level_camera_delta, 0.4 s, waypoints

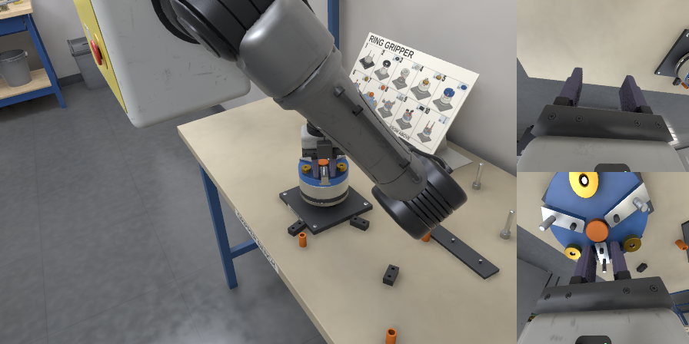R 88 562 787, 0 100 0, 100 0 -6, 26. L -37 469 1131, 0 100 0, 41 0 -91, 60. Base. Camera 698, -7 58 82, 99 11 0

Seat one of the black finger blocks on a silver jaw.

R510448484501504500512 L500500500 B500500500
